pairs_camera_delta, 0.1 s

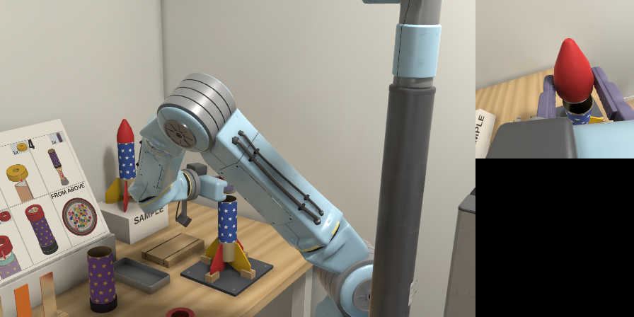R -40 49 1265, 69 -8 72, 72 21 -66, 44. Camera 660, 1 -95 -30

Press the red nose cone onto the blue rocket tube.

position x=+3 y=+1 z=-5 rotation rx=+2.3 ry=+1.5 rz=-0.8 grip=-3
